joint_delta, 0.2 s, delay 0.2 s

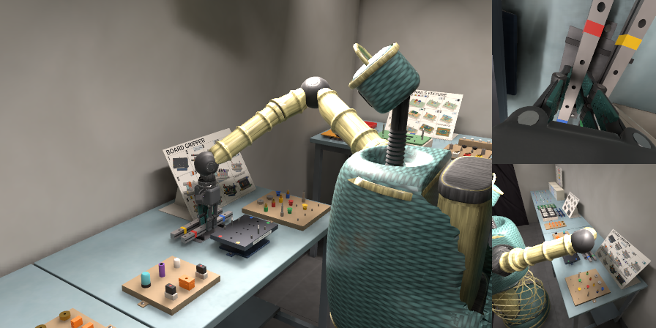R joints 120 29 49 106 -68 -61 -26, 720 -87 17, 0 0 -100, 100 -4 0, 20. Torso joints 574. Base. Camera -265 1153 783, 52 -79 -32, -83 -55 0

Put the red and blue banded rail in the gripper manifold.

R521504505502520484492481 B500500500
